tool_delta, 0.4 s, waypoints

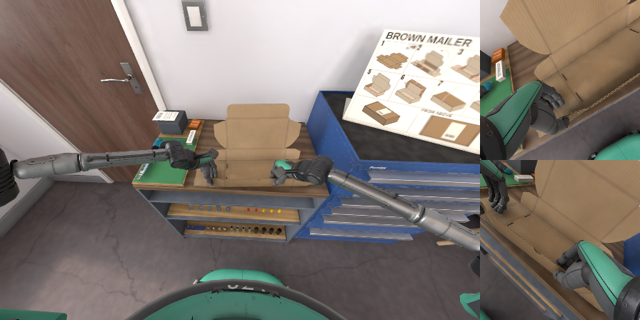R 133 531 343, -20 98 -7, -21 2 98, 0, tips 16 40 123, 22 53 126, 4 51 123, -12 48 121, -28 50 109. L -113 542 366, 23 94 -24, -12 -22 -97, 28, tips 15 -25 125, 21 -68 126, 4 -68 125, -13 -68 122, -27 -70 109. Base. Head 3 45. Camera 1349, 0 76 65, 100 0 0

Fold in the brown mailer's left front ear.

R499498507501500500500t502531484i497476488m501494497r501496498l500501500 L521467486518500505499t500499500i500500500m500501500r500499500l500500500
